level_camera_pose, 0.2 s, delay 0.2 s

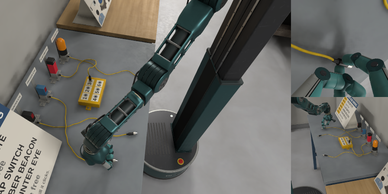R -47 835 287, 37 93 4, 93 -37 7, 20, tips 0 30 106, 12 7 152, -9 5 150. Base. Camera 856, 10 80 59, 99 -12 0
R488709322537593504593463507020t500500500i500500500m500500500 B500500500

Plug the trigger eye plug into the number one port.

R479703330517598511599484495005i482490488m517490488
